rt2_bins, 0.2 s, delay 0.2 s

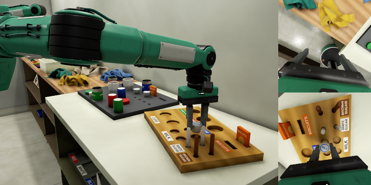R 390 -746 67, 1 0 -100, -77 64 0, 34. L 517 287 241, 0 0 -100, 0 -100 0, 110. Base. Camera -272 -1045 378, 75 60 -28, 62 -79 -2

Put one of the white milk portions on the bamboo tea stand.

0 127 128 120 128 128 128 183 128 128 128 128 128 128 0 128 128 128
